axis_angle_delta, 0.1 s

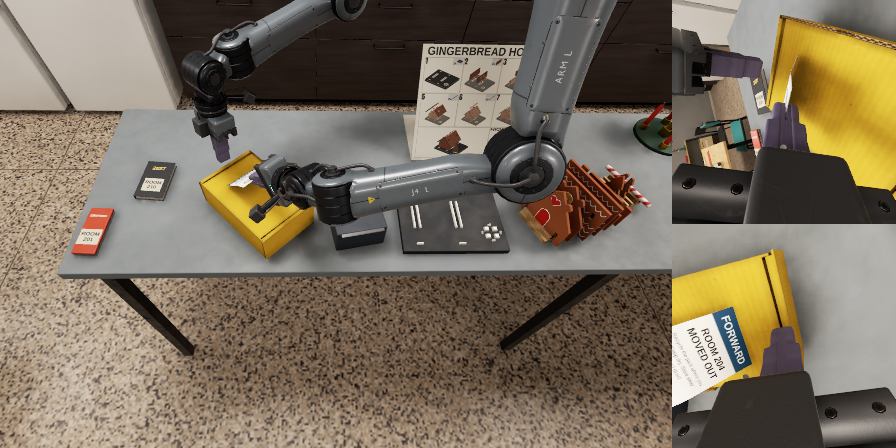R 481 -77 978, 7 13 -99, 33 -94 -11, 0. L 430 52 1014, 30 -76 -58, -22 53 -82, 0. Base. Camera 516 624 1678, -25 -49 -83, -91 40 3

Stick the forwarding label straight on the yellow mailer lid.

right position: -0.1 0.0 -1.5; rotation: 0.50 -0.85 -0.16 0.1; gripper: 0.0
left position: -0.3 1.1 -2.1; rotation: 0.22 -0.72 0.67 0.1; gripper: 0.0
